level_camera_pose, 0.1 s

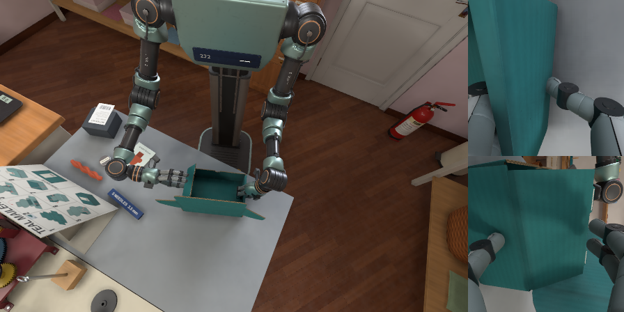R -148 795 270, 97 22 -9, 22 -97 -3, 91, tips 0 -55 146, 12 54 148, -12 53 148. L 102 891 246, -33 94 1, 94 33 -9, 2, tips 0 7 141, 12 -12 145, -12 -13 146. Base. Camera 914, 6 90 44, 100 -7 0
R463699318597522491522403497091t500500500i500500500m500500500 L525723312467594501594533491002t500500500i500500500m500500500 B500500500

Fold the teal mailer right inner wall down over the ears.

R463700317598520491520402498048t500527498i500481499m500481499 L525725312467594502594533492000t500481489i500521490m500522489
